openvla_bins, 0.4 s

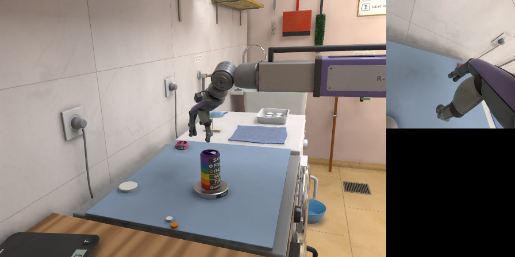R 22 22 1029, 4 96 27, -58 -20 79, 66, tips 15 7 122, 23 88 123, 6 88 123, -9 32 78, -18 32 70. Base. Camera 1307, -4 -96 -28

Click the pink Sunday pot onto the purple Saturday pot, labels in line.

109 131 199 128 140 130 179 128 128 128 128 128 128 128 128 128 128 128 128 128 128 129 128 128 128
